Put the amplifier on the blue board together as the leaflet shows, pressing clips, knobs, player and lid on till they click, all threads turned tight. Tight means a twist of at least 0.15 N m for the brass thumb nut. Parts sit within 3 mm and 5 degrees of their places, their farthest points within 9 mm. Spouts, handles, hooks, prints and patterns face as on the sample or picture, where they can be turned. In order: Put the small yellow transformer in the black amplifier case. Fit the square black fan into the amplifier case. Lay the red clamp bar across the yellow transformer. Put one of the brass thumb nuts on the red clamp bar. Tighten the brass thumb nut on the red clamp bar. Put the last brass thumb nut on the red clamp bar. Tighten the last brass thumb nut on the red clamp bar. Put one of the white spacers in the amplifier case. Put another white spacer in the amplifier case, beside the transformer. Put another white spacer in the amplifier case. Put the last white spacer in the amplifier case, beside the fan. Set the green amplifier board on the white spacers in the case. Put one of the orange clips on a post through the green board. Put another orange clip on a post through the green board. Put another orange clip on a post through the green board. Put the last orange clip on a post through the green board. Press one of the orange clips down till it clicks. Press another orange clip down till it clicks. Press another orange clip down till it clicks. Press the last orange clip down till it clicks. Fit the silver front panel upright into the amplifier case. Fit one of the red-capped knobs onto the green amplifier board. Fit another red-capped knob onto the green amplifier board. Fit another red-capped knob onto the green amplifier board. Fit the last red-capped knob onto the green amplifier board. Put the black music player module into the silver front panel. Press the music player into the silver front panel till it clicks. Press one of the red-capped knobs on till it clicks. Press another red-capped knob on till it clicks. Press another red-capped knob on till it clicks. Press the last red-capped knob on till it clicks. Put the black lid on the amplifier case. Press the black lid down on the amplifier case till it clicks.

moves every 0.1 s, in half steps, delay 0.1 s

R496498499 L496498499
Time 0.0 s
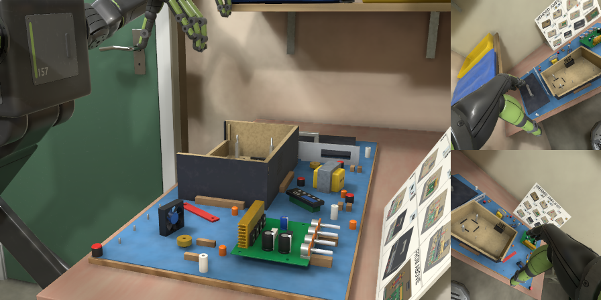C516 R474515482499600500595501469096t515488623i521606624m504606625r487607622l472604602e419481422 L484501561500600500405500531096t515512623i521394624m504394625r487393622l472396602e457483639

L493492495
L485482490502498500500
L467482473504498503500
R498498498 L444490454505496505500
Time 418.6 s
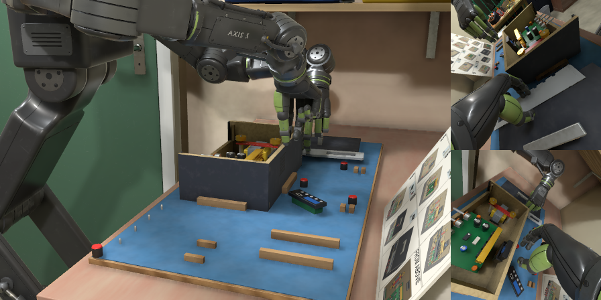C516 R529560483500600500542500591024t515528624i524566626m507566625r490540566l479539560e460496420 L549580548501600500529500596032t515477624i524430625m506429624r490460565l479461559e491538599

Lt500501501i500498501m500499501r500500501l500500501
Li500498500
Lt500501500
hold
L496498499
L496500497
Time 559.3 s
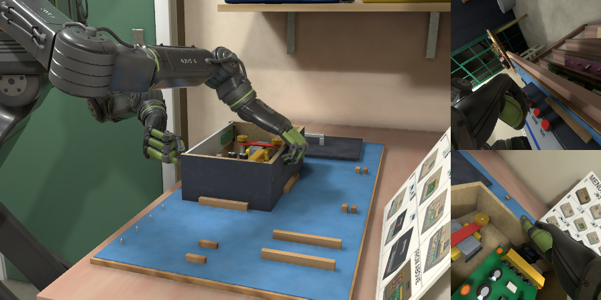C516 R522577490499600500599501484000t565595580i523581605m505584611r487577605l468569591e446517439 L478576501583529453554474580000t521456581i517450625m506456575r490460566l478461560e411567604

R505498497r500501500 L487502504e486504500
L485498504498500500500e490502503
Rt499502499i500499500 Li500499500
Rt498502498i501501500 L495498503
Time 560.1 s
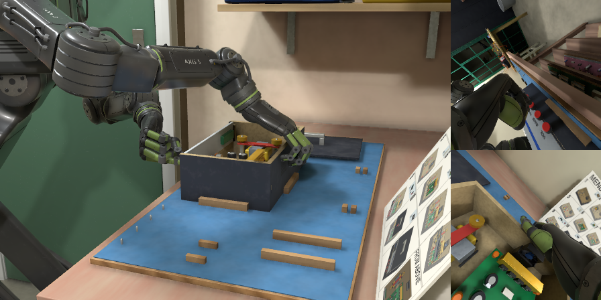C516 R524577489499600499599501484000t564595580i523577604m505584611r487578605l469564590e446517439 L476576502584528453553475581000t521457581i518453624m506456575r490460566l478461560e409568604

R497498493l499504501 L491498489i499499500
R494498485l500504501 L487498478
R493498481 L486498472500498500500
R492496483 L489498476i500498501
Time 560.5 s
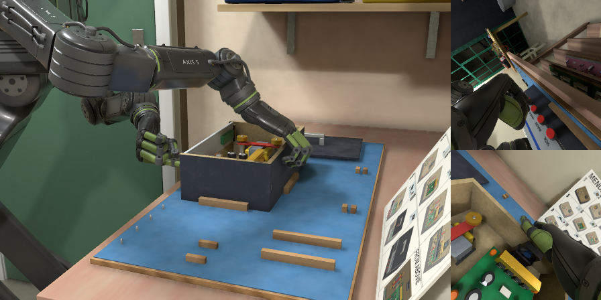C516 R523577486499600499599500484000t564595580i524580605m505584611r487578605l469568591e444517437 L474576497584528454553475581000t521457581i518455624m506456575r490460566l478461560e407568600

R493496489 L494496483i500498501e506498487
L497498493
hold
hold
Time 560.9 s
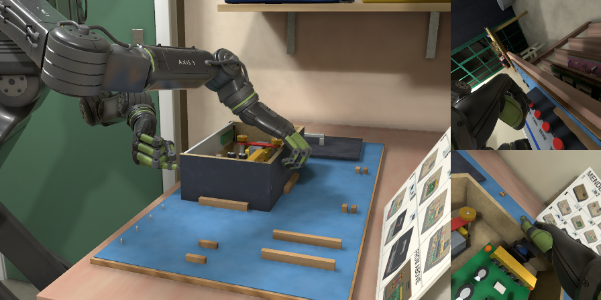C516 R522577485499600499599501484000t564595580i524580605m505584611r487578605l469569591e444516436 L473576495584528454553474581000t521456581i518453624m506456575r490460566l478461560e408568598

hold
R494496501 L502496498
R487498504 L508496497502502500500e526492504
R480500509 L514494498e537488507
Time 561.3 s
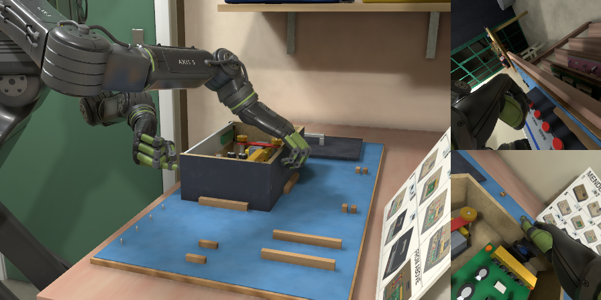C516 R521577485500600499599500484000t564595580i524580605m505584611r487578605l469569591e443516436 L474576494584528454553474581000t521456581i518453624m506456575r490460566l478461560e410567598

R478502513 L520494499e536488505
R476508515500498500500 L526492500
R475512517 L532490501i499499500
R473514516i499494499l500494499 L536490499
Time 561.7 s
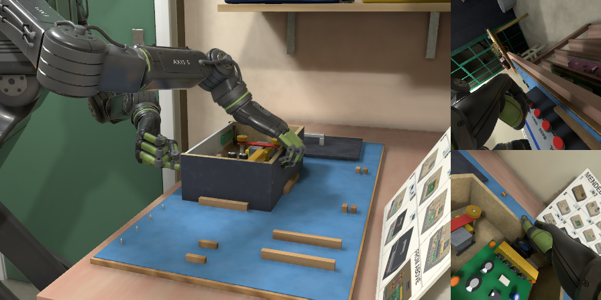C516 R519577486501600499599499484000t563597578i523586606m505584611r486580606l468575592e442517435 L475576494583530452555475579000t521456581i517452625m506456575r490460566l478461560e414566600

R473514516t502498502i499492499 L538490499
R478514515i500490498m499499500l500492498 Li500501500
R482512512t503497503i500489498l501491498 L536490499
R489508507i500488498r501496500l501490497 L528492500
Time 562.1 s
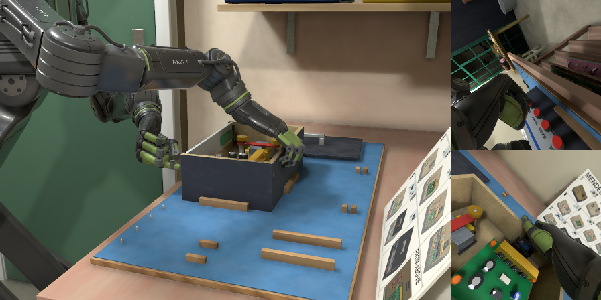C516 R519576486500600500599499485000t563597578i523587606m504585611r486581606l467575592e442516435 L475576494582530452556474579000t521456581i517451625m506456575r490460566l478461560e415566600

R498506502t504496503i500487497r501496500l501489497e504494501 L520496501i500502499
R504504499i501487497l501488497 L506498501i500503499
R509500495t502497503i500489497l501490497 L495502503
R505498497r500501500l501493498 L489502505498496498500
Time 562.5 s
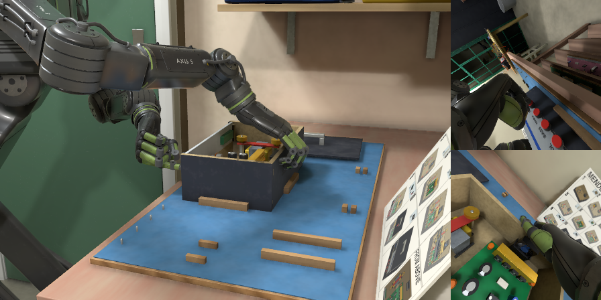C516 R522577485499600500599501485000t566594581i523576604m504584611r487577606l469564589e443515436 L475576494583529453554474580000t521456581i517450625m506456575r490460566l478461560e413566600

Ri500496499 L487500504i500504499
Rt499502499i500499500l500498500 L489498505i500501500
Rt498502498i500501500l500501500 Li500499500
Ri500502500l500502501
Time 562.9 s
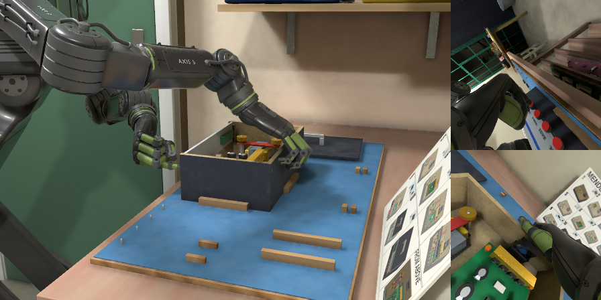C516 R522577484500600500599500485000t565595581i523575603m504584611r487578606l469562589e443515436 L473576495584528454553474581000t521456581i517453624m506456575r490460566l478461560e411567600

Ri500502501l500503501
Ri500503501 Li500501500
R500498502i500503501l499503501
Ri500503501l499503501 L495496505i500501500
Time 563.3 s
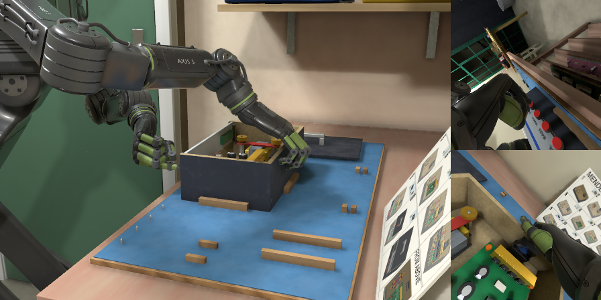C516 R522577485500600499599500485000t564595580i523578604m504584611r487578606l469566590e443515436 L473576495584528454553474581000t521456581i517453624m506456575r490460566l478461560e411567600

Rl500503501 L490492517498496502500i500499500
L491486533497492510500
Ri500501500l500501500 L501476551494486517500
L513468564491480521500i500498501
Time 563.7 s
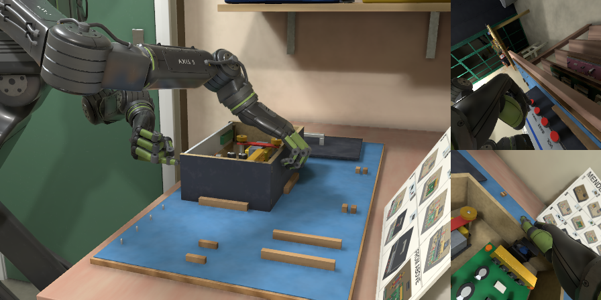C516 R522577485500600499599500485000t564595580i523580605m504584611r487578606l469569591e443515436 L473574501585532458550480584000t521457581i518455624m506456575r490460566l478461560e407568604

L520466572490476525500i500498501e476506515
L524466574490476527500e487504518
L524468572490474527500e506498531
L522470570490474527500e520492541
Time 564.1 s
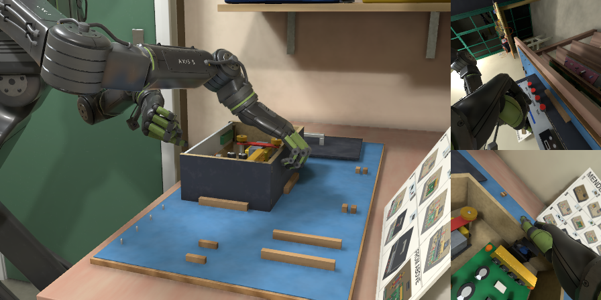C516 R522577485500600499599500485000t564595580i523580605m504584611r487578606l468569591e443516436 L477568517583546470536495593000t521456581i518453624m506456575r490460566l478461560e405569609

L520472570488474525500e524488548
L518474569488472525500e521486549
L519476567486472524500e516488545
L517478567487472522500e502494531
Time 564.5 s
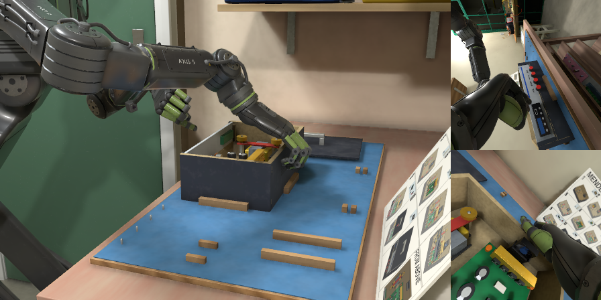C516 R522577485500600499599500485000t564595580i523580605m504584611r487578606l468569591e443515436 L482563532578559481516509598000t521456581i518453624m506456575r490460566l478461560e409566620

L515482567487472522500e487500518
L513482566487472522500e482502512
L513484566485472522500e482502510
L513488566485472522500e483502508
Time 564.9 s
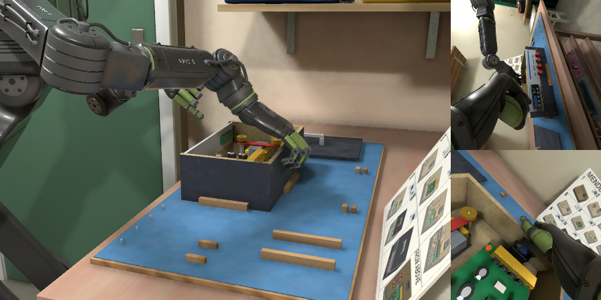C516 R522577485500600499599500485000t564595580i523580605m504584611r487578606l468569591e443515436 L484560547570570490493521598000t521456581i518453624m506456575r490460566l478461560e406566623

L513488566485472520500
L511488564485470518500
L509490562487470518500
L509490562487470518500
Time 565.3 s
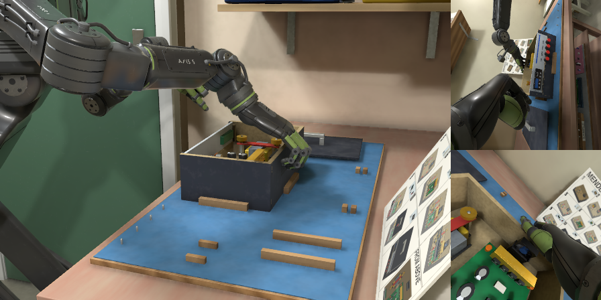C516 R522577485500600499599500485000t564595580i523580605m504584611r487578606l468569591e443515436 L487558561561579495469529591000t521456581i518453624m506456575r490460566l478461560e402566625

L508490560485468518500
L506492557485468518500
L506494557487468518500e494504487
L504494555489468519500e496504483
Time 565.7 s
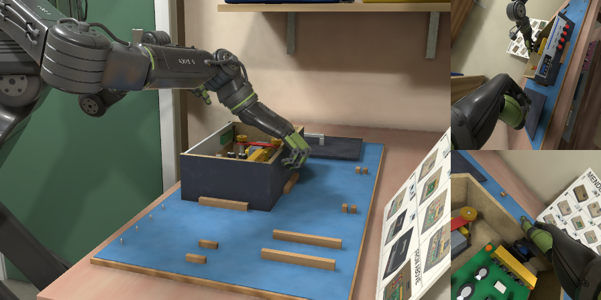C516 R522577485500600499599500485000t564595580i523580605m504584611r487578606l468569591e443515436 L488557574550587499445532577000t521456581i518453624m506456575r490460566l478461560e400567624

L503494553490468517500e498504484
L501494551488468516500
L501496551490466517500
L501496549490466517500e510500499
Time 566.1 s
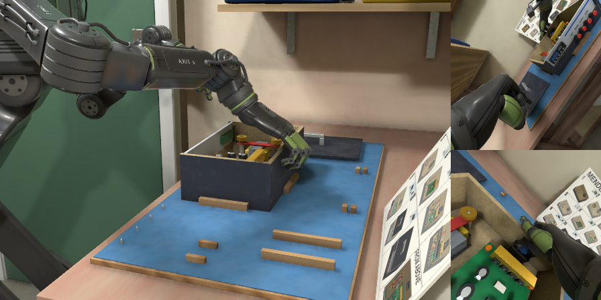C516 R522577485500600499599500485000t564595580i523580605m504584611r487578606l468569591e443515436 L488556585538593502424530558000t521456581i518453624m506456575r490460566l478461560e400568621

L500496544490468515500e514494516
L498496546492466515500e512494512
L498498544492466515500
L496498542492466515500
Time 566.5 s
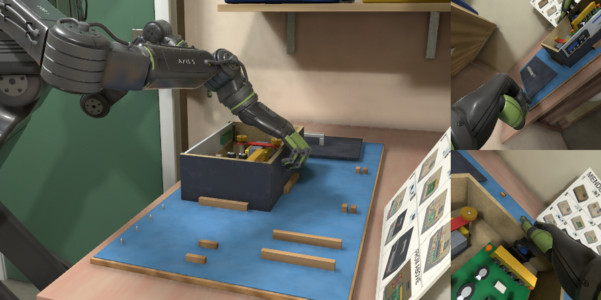C516 R522577485500600499599500485000t564595580i523580605m504584611r487578606l468569591e443515436 L488556594526596502409524535000t521456581i518453624m506456575r490460566l478461560e402567622

L494500540492466515500e517496508
L495500538492466515500e520492519
L493502537494466515500e517494506
L493502537494464515500
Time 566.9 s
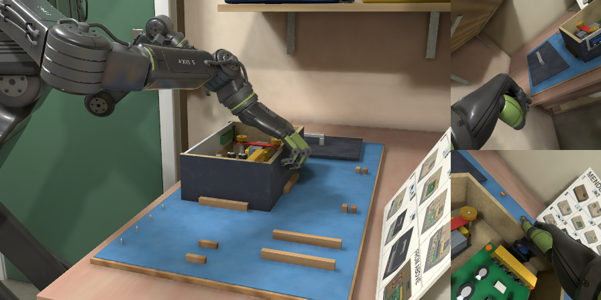C516 R522577485500600499599500485000t564595580i523580605m504584611r487578606l468569591e443516436 L486557602515599502401514509000t521456581i518453624m506456575r490460566l478461560e405566623

L491506533496464514500
L492512531496464512500
L492516531497464510500e503498508
L492524531499464510500e495496520
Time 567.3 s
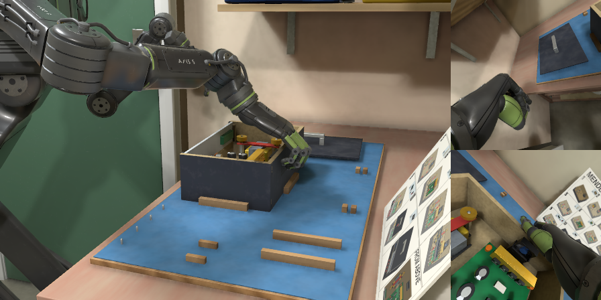C516 R522577485500600499599500485000t564595580i523580605m504584611r487578606l468569591e443516436 L484559609505600500402505482000t521456581i518453624m506456575r490460566l478461560e407566622

R498496502 L494532531499464508500e487500506
L494540525499470504500e479506493
L496542516500480502500
L497530508500490502500
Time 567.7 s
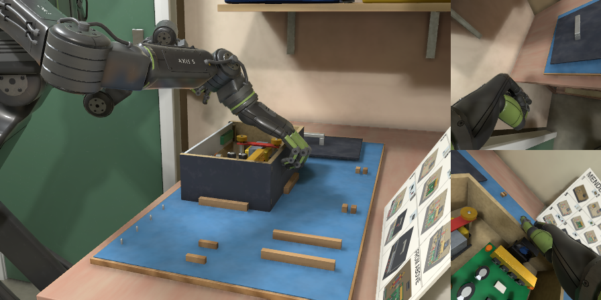C516 R522577485500600499599500485000t564595580i523580605m504584611r487578606l468569591e443516436 L483568614501600500408501461000t521456581i518453624m506456575r490460566l478461560e403567622

L497514504
L498502502
hold
hold
B502497500
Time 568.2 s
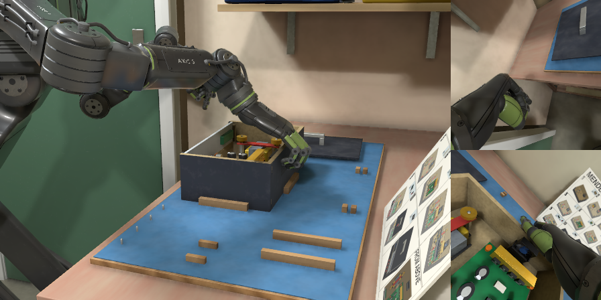C516 R522577485500600499599500485000t564595580i523580605m504584611r487578606l468569591e443515436 L483570614500600500409500459000t521456581i518453624m506456575r490460566l478461560e402567622

B508488500
B517475501
B525463501
B530456501
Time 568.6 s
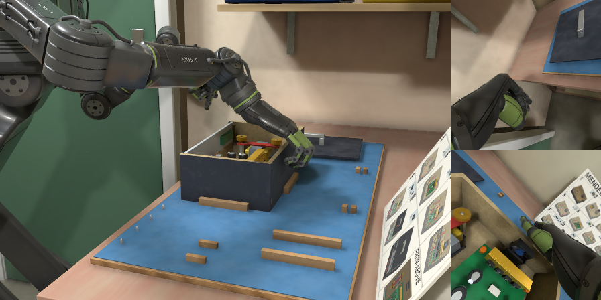C516 R526576480500600499599499485000t564595580i523580605m504584611r487578606l468569591e451515427 L487570609501600499409501459000t521456581i518453624m506456575r490460566l478461560e409567613

B531454501
B530455501
B526462501
B519472501
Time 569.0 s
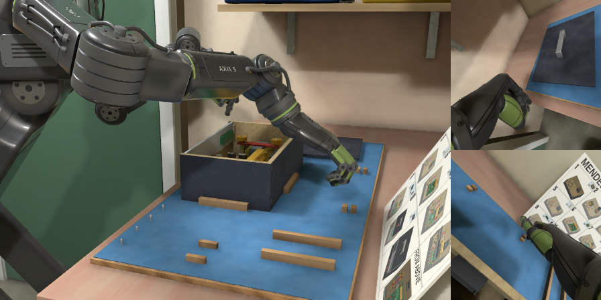C516 R543577459499600500599500485000t564595580i523580605m504584611r487578606l468569591e465515409 L504570589500600500409500459000t521456581i518453624m506456575r490460566l478461560e422567595

B510485501
hold
hold
hold
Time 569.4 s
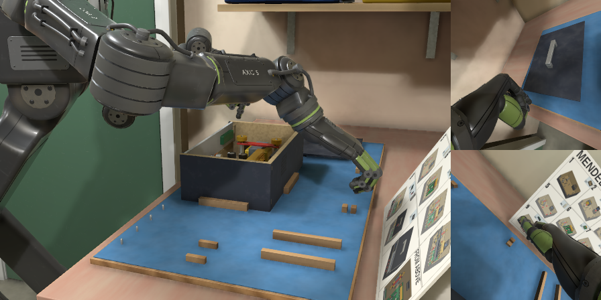C516 R546577455500600499599500485000t564595580i523580605m504584611r487578606l468569591e468515406 L507570584500600500409500459000t521456581i518453624m506456575r490460566l478461560e424567592

hold
hold
hold
hold
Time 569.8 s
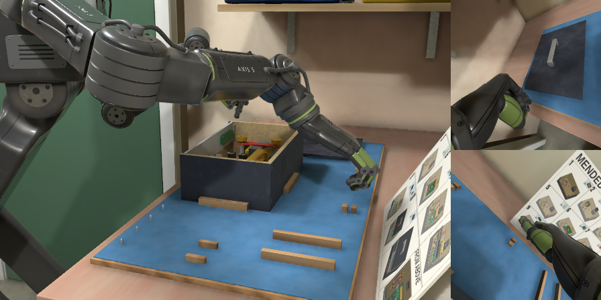C516 R546577455500600499599500485000t564595580i523580605m504584611r487578606l468569591e468516406 L507570585500600500409500459000t521456581i518453624m506456575r490460566l478461560e425567591

hold
hold
hold
Lt500499502i499497501
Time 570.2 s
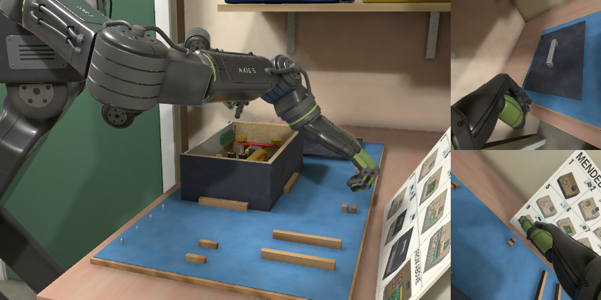C516 R546577455500600499599500485000t564595580i523580605m504584611r487578606l468569591e468515406 L507570585501600500409500459000t521456581i518453624m506456575r490460566l478461560e425567591

Lt499501517i499482504m500499511
Lt497519537i501463504m499489532
Lt495542539i503457501m499459546
Lt496551522i505465497m501446536l501500500
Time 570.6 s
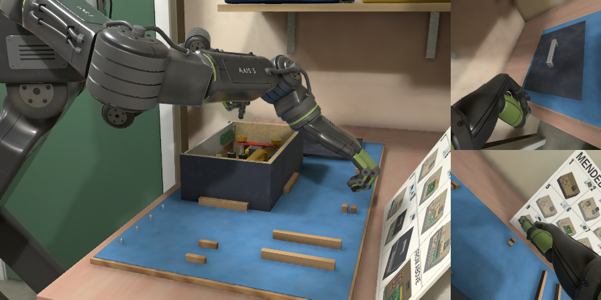C516 R546577455500600499599500485000t564595580i523580605m504584611r487578606l468569591e468515406 L507570585501600500409500459012t519465610i517427629m505451600r490460566l478461560e425567591

Lt498535505i506475495m501453515
Lt499517499m501474502
Lt499507499
hold
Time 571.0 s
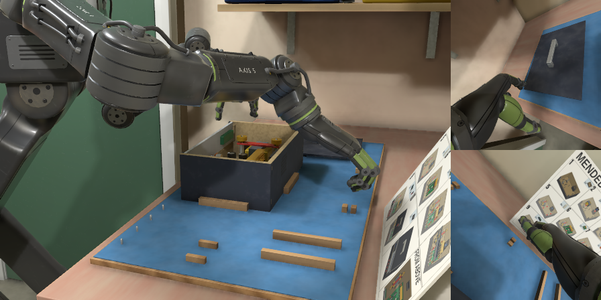C516 R546577455500600499599500485000t564595580i523580605m504584611r487578606l468569591e468515406 L507570585501600500409500459096t515510624i524396625m506395626r490460566l479461560e425567591

hold
L499494496500498498500t500489501i500513501m500512500
L497492490499496494500
L501504480497492490500t500486501i500511500m500511500e488502498
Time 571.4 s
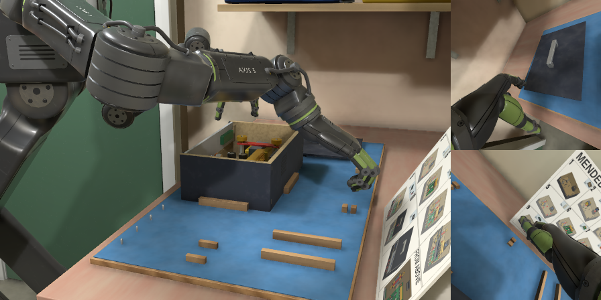C516 R546577455500600499599500485000t564595580i523580605m504584611r487578606l468569591e468515406 L507569584502600500409502458083t515503624i524407626m506403626r490460566l479461560e425568590

L506520469495488489500t500488500i500509500m500511500e484502500
L526520461493482491500t500488500i500510500m500511500e512500488
L549508456489478494500t500488500i500510500m500512500e549494485
L571496457486474498500t500489500i500510500m500512500e584482494
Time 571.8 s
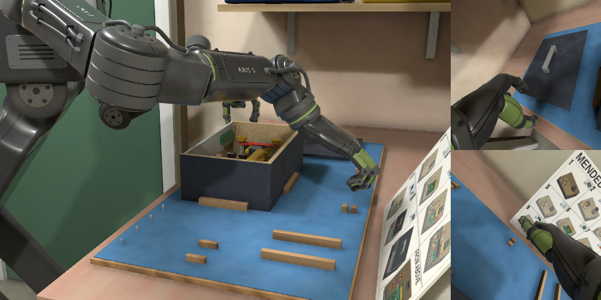C516 R546577455500600499599500485000t564595580i523580605m504584611r487578606l468569591e468516406 L513572575509599495416505446055t515488625i524418626m506417626r490460566l479461560e428567589

L584490461486470498500t500490500i500512500m500512500e599468500
L591492472488468498500t500491500i500506500m500506500e601460502
L591496483488466498500t500497500i500505500m500505500e595454499
L587500496492464499500t500497500e583458481
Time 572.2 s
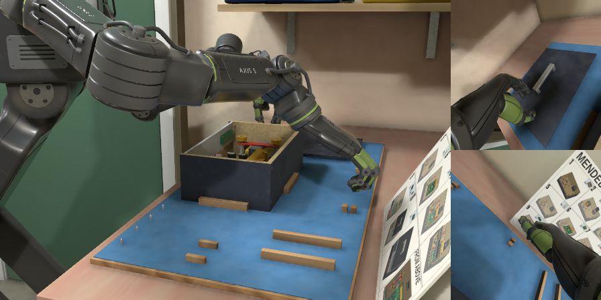C516 R546577455500600499599500485000t564595580i523580605m504584611r487578606l468569591e468516406 L533571569511599489431500428034t515477625i524428626m506428626r490460566l479461560e449559589

L580502507496462501500t500495499i500505499m500505499l500500499e574460462
L564498507503464507500t500499500i500501500m500501500
L546492502507466509500
L531488494510468512500
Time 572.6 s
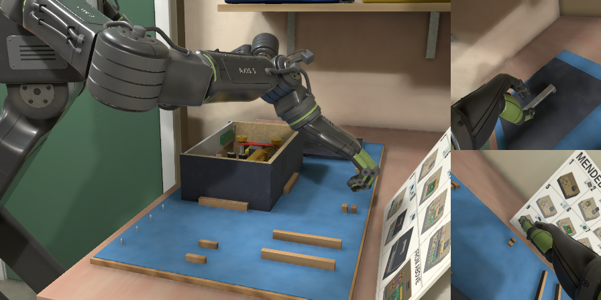C516 R546577455500600499599500485000t564595580i523580605m504584611r487578606l468569591e468516406 L548571569510599493453498412030t515475624i524431626m506431626r490460566l479461559e464550580

L521488491512470514500
L514498490510478512500l500500501
L507508493505486507500e525470479
L502508498502492502500e513482494
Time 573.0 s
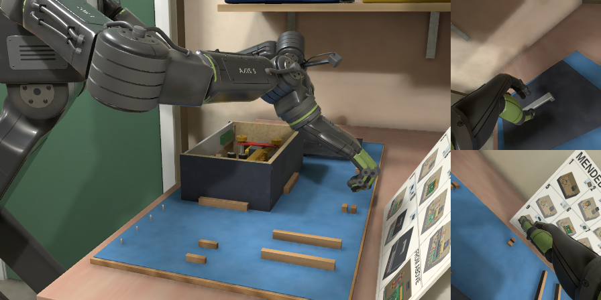C516 R546577455500600499599500485000t564595580i523580605m504584611r487578606l468569591e468515406 L551571567502600500469501405030t515476625i524431626m506431626r490460566l478461560e472542572

Le506492499
L498498502500500500500
hold
hold
hold
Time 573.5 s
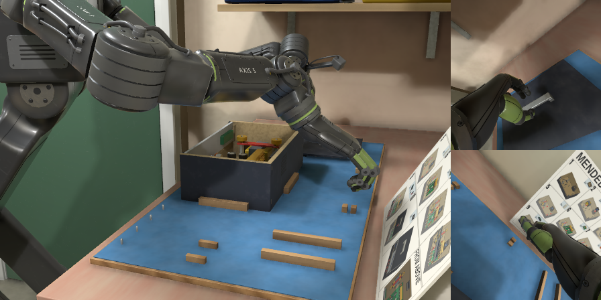C516 R546577455500600499599500485000t564595580i523580605m504584611r487578606l468569591e468515406 L551571567501600501470501405031t515476625i524431626m506431626r490460566l478461560e473541572

hold
L498508502
L498516502e501500506
L496524501498502502500e502498512
L498526502e501498508
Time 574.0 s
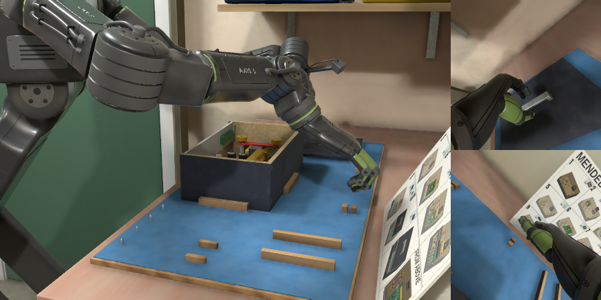C516 R546577455500600499599500485000t564595580i523580605m504584611r487578606l468569591e468515406 L551575567501600500470501405031t515476625i524431626m506431626r490460566l478461560e473541573

L498520502500500500500
L498512502
hold
hold
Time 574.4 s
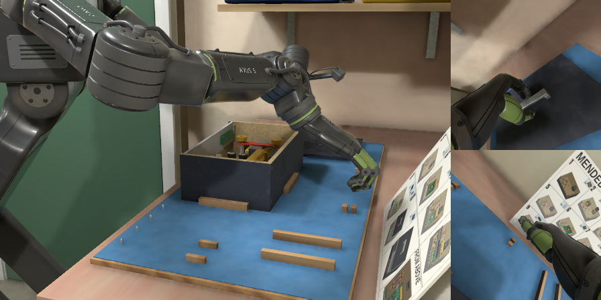C516 R546577455500600499599500485000t564595580i523580605m504584611r487578606l468569591e468515406 L551578567501600500470501405031t515476625i524431626m506431626r490460566l478461560e472541573

L498498502t500494500i500507500m500506500
hold
Lt500494499i500507499m500506499
Lt500495499i500507499m500506499
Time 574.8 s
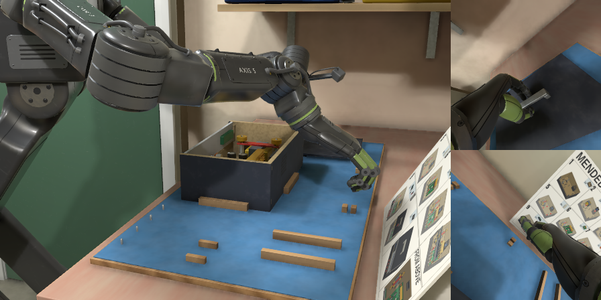C516 R546577455500600499599500485000t564595580i523580605m504584611r487578606l468569591e468515406 L551578567501600500470501405018t515471624i524438626m506437626r490460566l478461560e472542573

Lt500496500i500506500m500505500
Li499500500m500504500
Lt500498499i499503499m500501499
Lt501488496i498508497m500505497r500499498l501499498
Lt502479492i498512496m500510495r500500497
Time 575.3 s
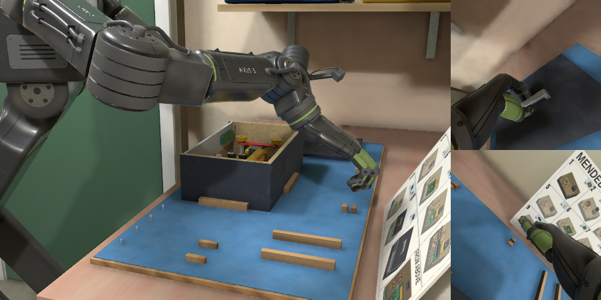C516 R546577455500600499599500485000t564595580i523580605m504584611r487578606l468569591e468515406 L552578567501600500470501405012t515467624i524440626m506440625r490460565l479461559e472541573

Lt502477491i498513495m499511495r500500497l501500497
Li498514495m499512495r500500497l501500497
Lr500500497
Lr500500497l500500498
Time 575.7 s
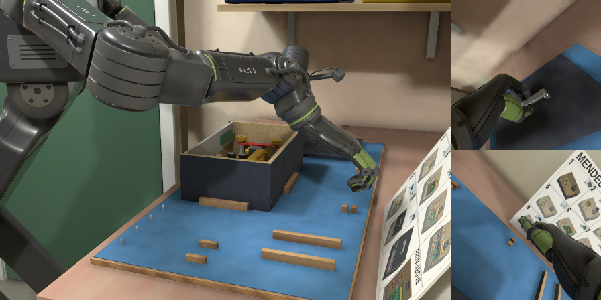C516 R546577455500600499599500485000t564595580i523580605m504584611r487578606l468569591e468515406 L552578567501600501470501405010t515466624i524441626m506441625r490460561l479460556e472542573

Lr500500497l500500498
hold
Lr500499498l500499498
L496494501
L496490501
L498482502r499499499l500499498
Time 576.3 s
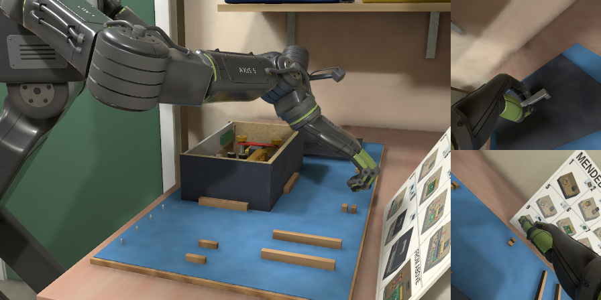C516 R546577455500600499599500485000t564595580i523580605m504584611r487578606l468569591e468515406 L551578567501600500470501405010t515466624i524441626m506441625r490459558l479460553e472542574

L500472502
L500464502
L498458502t503477491r500499499
L498464502
